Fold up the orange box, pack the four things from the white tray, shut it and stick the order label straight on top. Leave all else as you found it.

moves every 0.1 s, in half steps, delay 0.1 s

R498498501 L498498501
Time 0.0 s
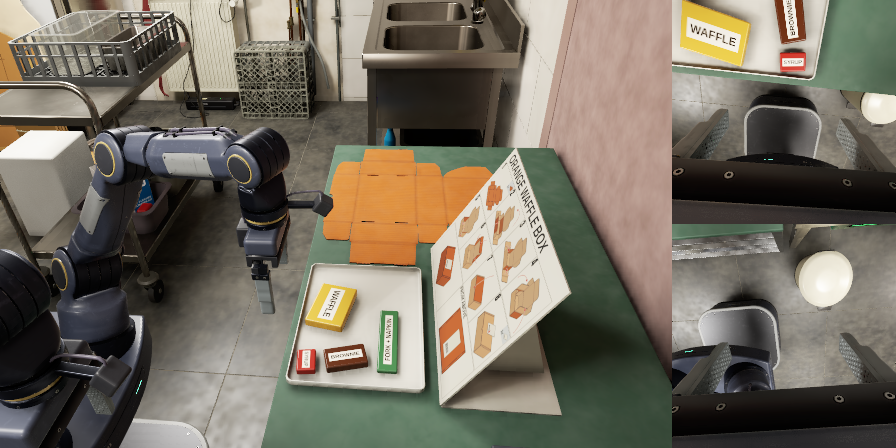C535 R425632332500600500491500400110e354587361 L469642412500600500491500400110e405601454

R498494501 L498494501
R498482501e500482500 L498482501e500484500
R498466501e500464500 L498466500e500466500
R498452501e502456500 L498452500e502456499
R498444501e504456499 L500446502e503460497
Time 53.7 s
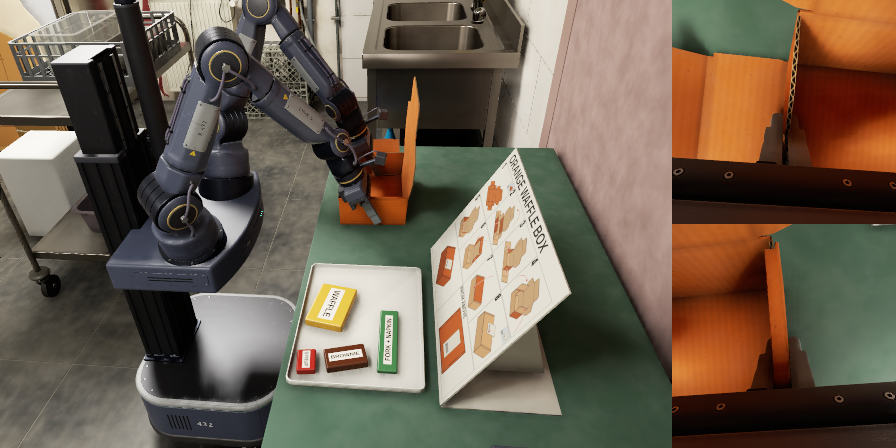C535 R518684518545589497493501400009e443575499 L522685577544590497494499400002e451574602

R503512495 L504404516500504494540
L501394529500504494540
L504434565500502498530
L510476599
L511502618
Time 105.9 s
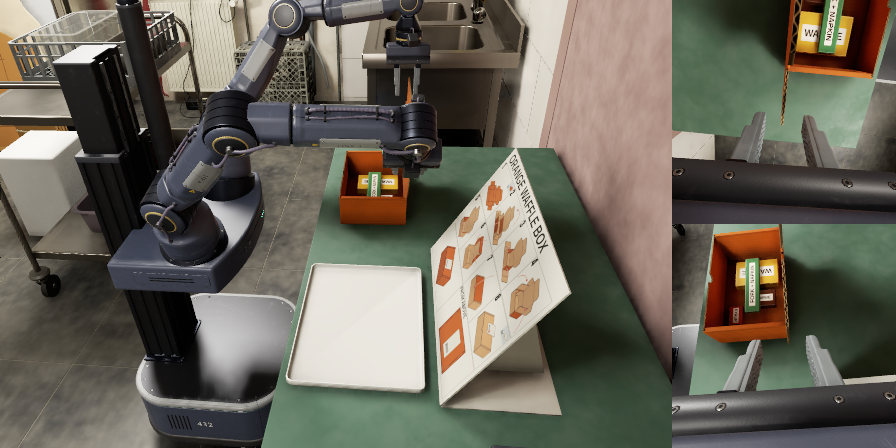C535 R533639498504573568600501493044e452590457 L541631587499599490400499508037e464583607

hold
R500516516500500502492 L499520498500500502500
R502532532 L499538496499500504500
R503538536501500502500 L499546496
R500532531 L499540496
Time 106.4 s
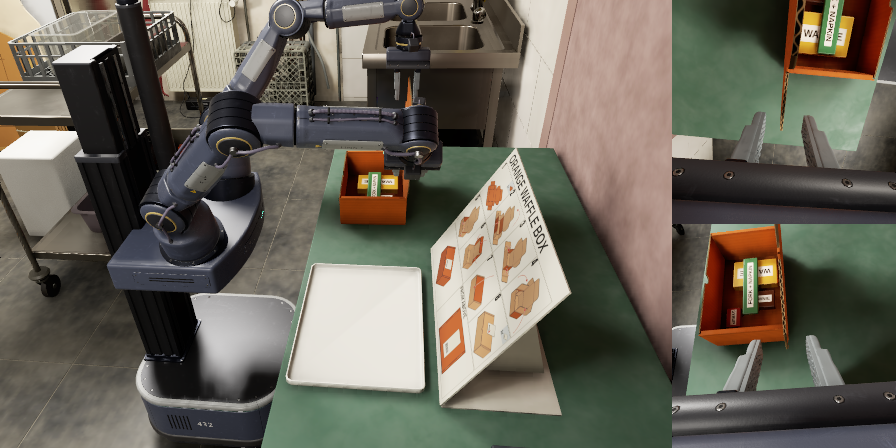C535 R534642502504573568600502493044e453591458 L541635587497599489400498508037e465584607

R497518520 L497522497
hold
hold
hold
hold
hold
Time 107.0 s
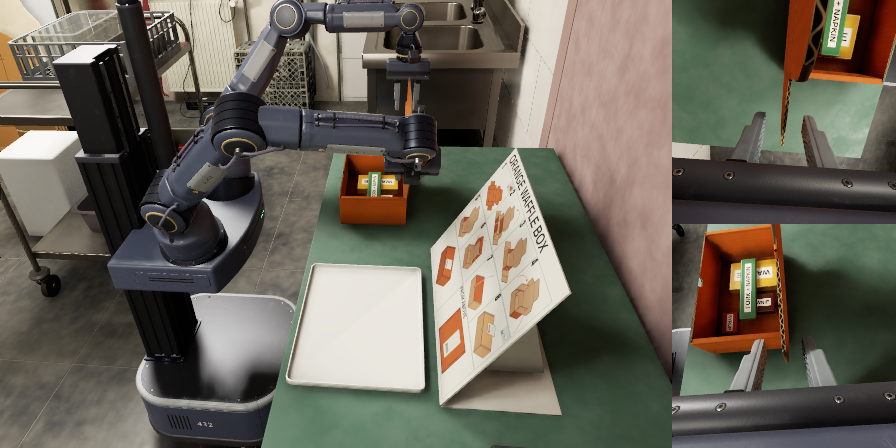C535 R534647506503573568600503493036e455591458 L541641586497599489400498508037e465584608

R498500500500500500464 L498500501502500500464
hold
L498498500500500500500
hold
hold
hold
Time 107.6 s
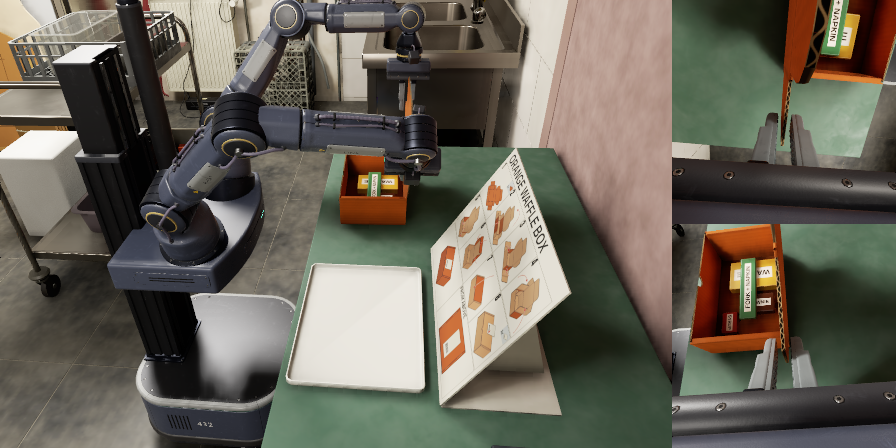C535 R534647506503573568600503493006e455591458 L541641586497599490400497508005e465584607

R498498501
hold
R501498504498502500500 L493500504500492500500
R507498512498506500500 L482500512500478500500
R508498518498514500500 L473498516500464500500
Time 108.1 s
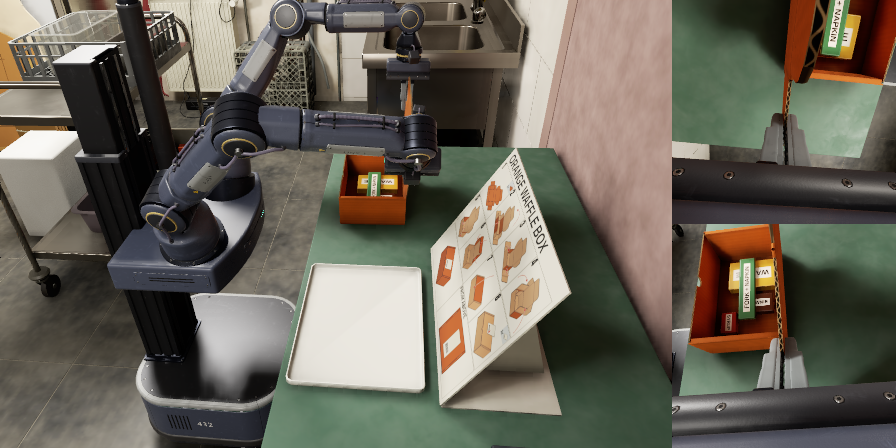C535 R534647506504573568600503492002e455591458 L540641587497599489400498505002e465584608

R503498519498522500500 L467498514502452500500
R507498522498524500500 L460498512502442500500
R513498530498522500500 L453498515500434500500
R517498537498520500500 L451500514500430500500
R518498542499520498500 L449500512500428500500
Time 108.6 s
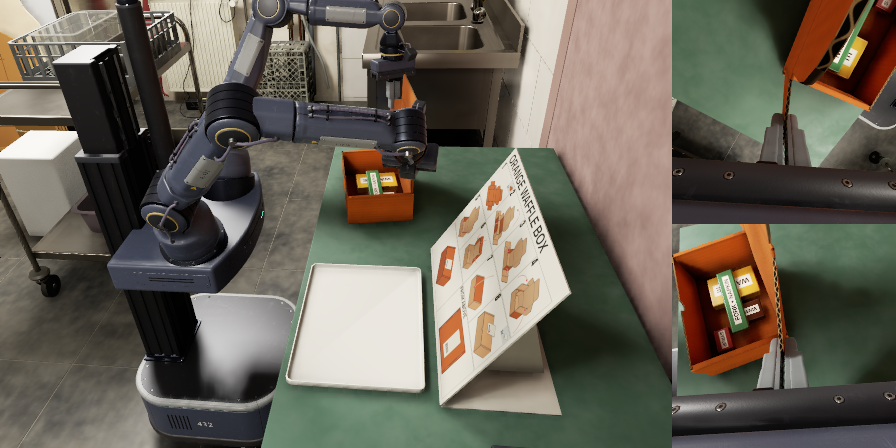C535 R537647512516573566597502475002e452588461 L531641591503599490409499459002e452576611

R518498542499520498500 L451500506500430500500
R518498544499520498500 L452500500500428500500
R515498545500520498500 L455500497500426500500
R513500547500518500500 L458498493500428500500
R513498547500518500500 L464500489500430500500
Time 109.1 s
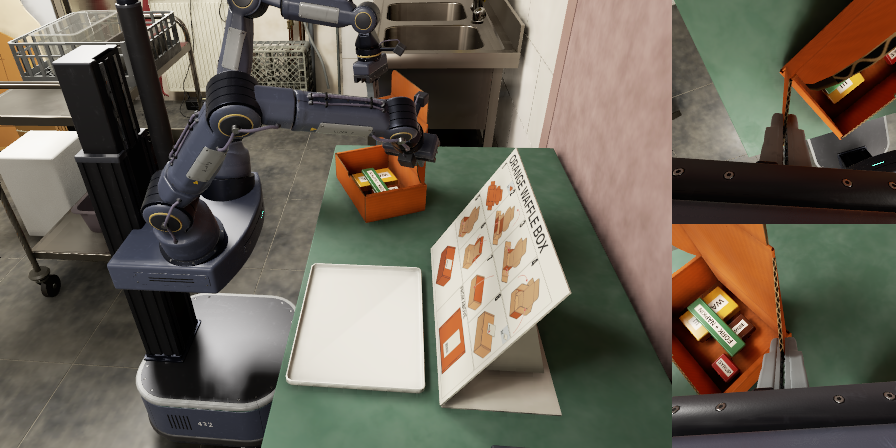C535 R542647522528573562591500458002e452585466 L520641593509599494450500413002e437571613

R511500546500518498500e501488537 L469500486500428500500
R508498548500518498500 L471500484500430500500
R510498548500516498500 L475500485500432500500
R508500548502512499500 L479500484500432498500
R507500545503510497500 L482502483501436496500
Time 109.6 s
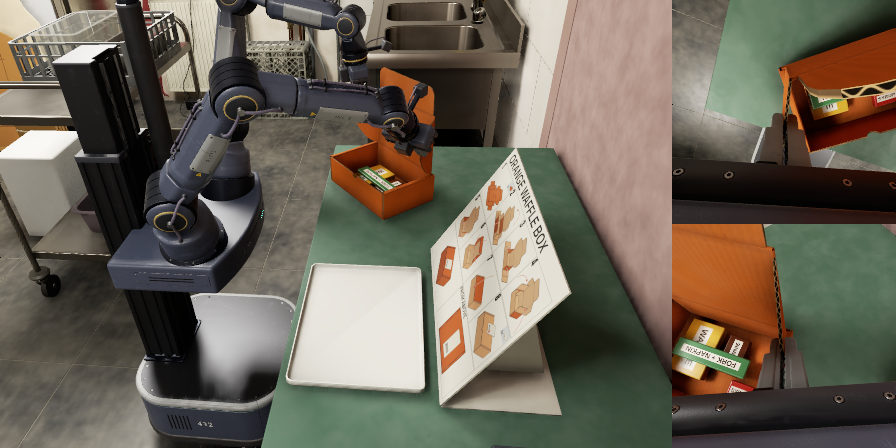C535 R546647536541573555581500441002e452582476 L510641590511599503522500403002e431569613

R506500543505508495500 L482502481501440494500
R502502542508506494500 L483504479504442491500
R500506539515502489500 L482508475510442486500
R499510535520498487500 L480512472515448483500
R499514529524492486500 L479516468520456480500
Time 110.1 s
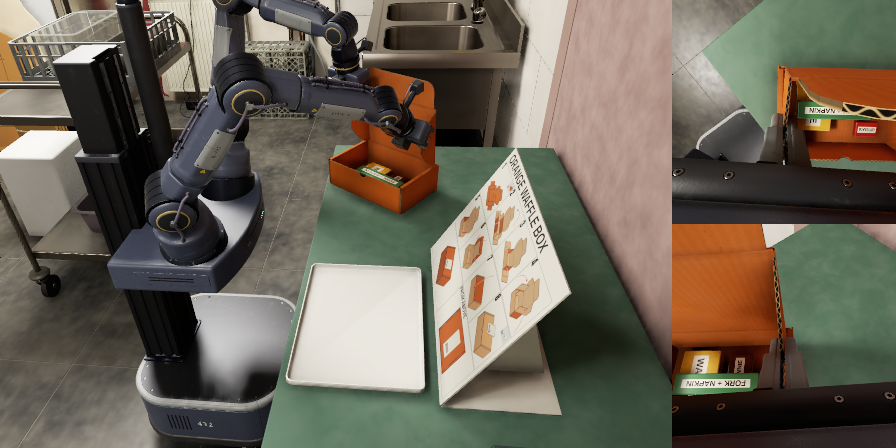C535 R548649548549566557576500435002e454582480 L505642585514598515573500431002e429568611

R500518523527482482500 L479520468524464477500
R499522512530478481500 L480524466528476478500
R499524504530482481500 L481526468530486481500
R498524500530484481500 L484528473531494483500
R500524500528482480500 L486528476530498487500e520502431
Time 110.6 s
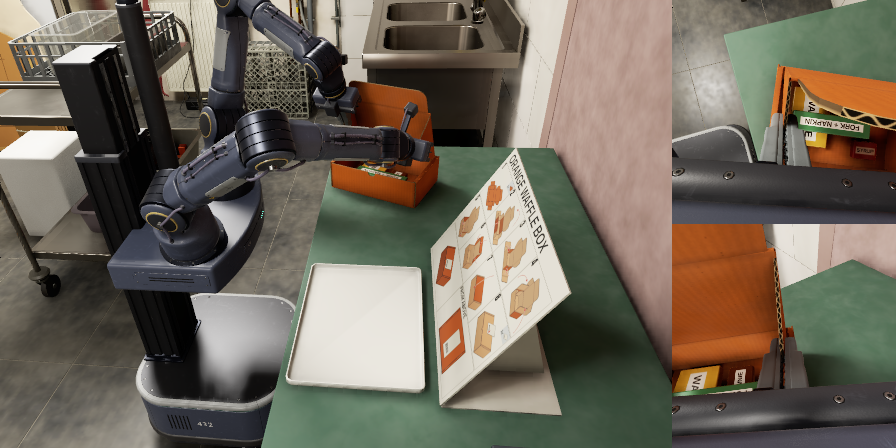C535 R549654553549540578584503446002e465603458 L500648577523587544590498456002e433567601

R503520503523480483500 L489526479525496490500
R505516505518484486500 L492520483520496493500
R502510507513488491500 L494514490514496495500
R499504504 L497506495
L499502498
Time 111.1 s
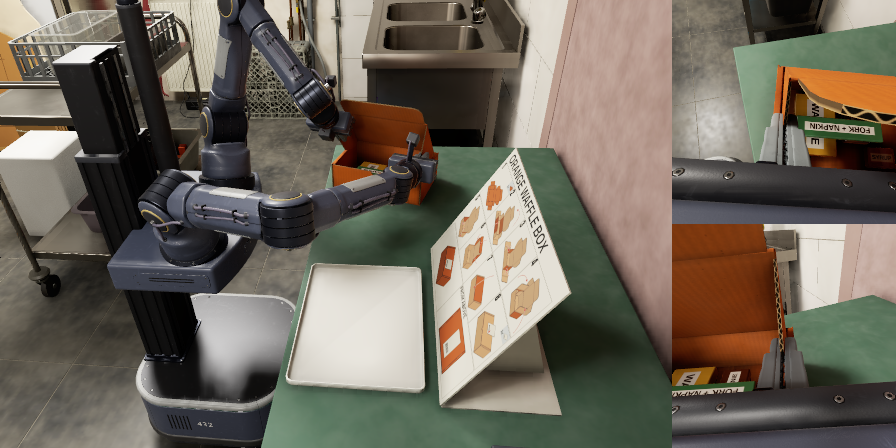C535 R550659553540516590592500460002e472634446 L497654573528572564592500460002e438569585

hold
hold
L498498501500500500500
hold
hold
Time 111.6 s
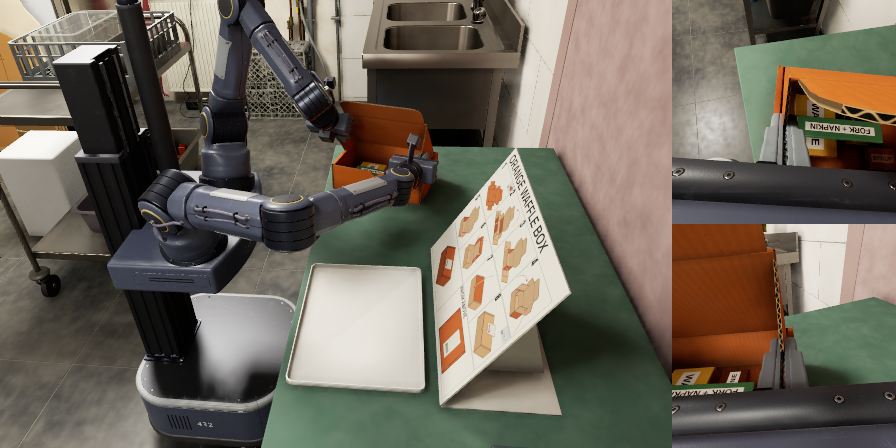C535 R550659553540516591592500460002e472634446 L497654572528571564592500460002e438569584

L500500500
L500500500500500498540
L500500500500500500540
L500500500500500500540
L500500500500500498540
L500498502500500498540
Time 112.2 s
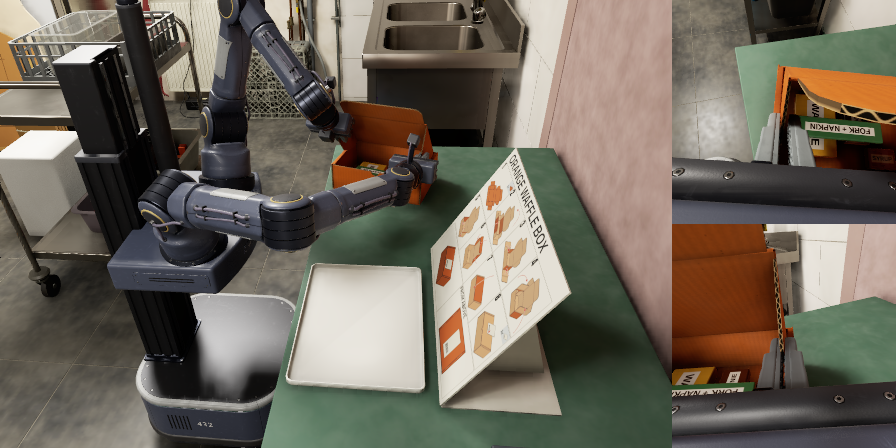C535 R550659553539516591592500460002e472634446 L497654572527572564592500461015e438569584

L498498501500500500528
hold
hold
hold
L487482486498502500500
